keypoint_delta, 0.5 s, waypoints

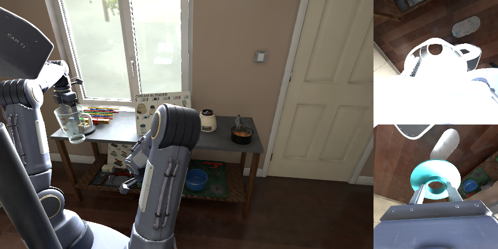R -115 661 595, 21 97 15, -58 0 81, 55. L -554 444 903, 0 100 0, 84 0 -54, 80. Base. Camera 811, 0 48 88, 100 0 0

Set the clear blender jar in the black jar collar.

R501500499494500509506500493 L501498499504501498496501503 B502491501
